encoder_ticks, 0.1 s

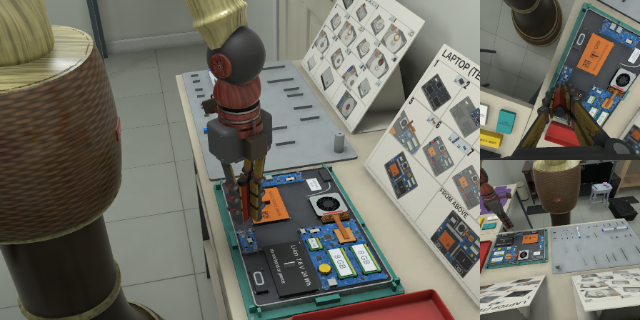R joints 37 22 43 92 1 23 21, 437 -309 963, 0 0 -100, 86 51 0, 16. Torso joints 409. Camera 384 -1005 1539, 6 82 -56, 99 -10 -5
2474,2299,2532,3094,2054,2312,2289,16,409

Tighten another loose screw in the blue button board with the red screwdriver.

2474,2295,2535,3097,2054,2306,1983,0,409
